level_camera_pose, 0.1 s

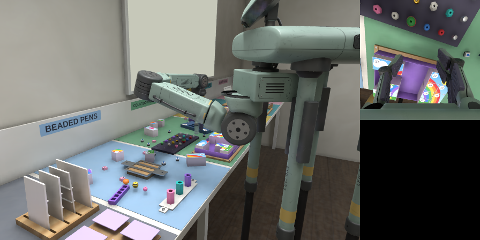R 96 370 1205, 0 100 1, 22 -1 98, 70. Base. Camera 460, 0 26 97, 100 -1 0
R524593551500600501522499598070 B500500500

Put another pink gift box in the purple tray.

R512593545500600500510500600054
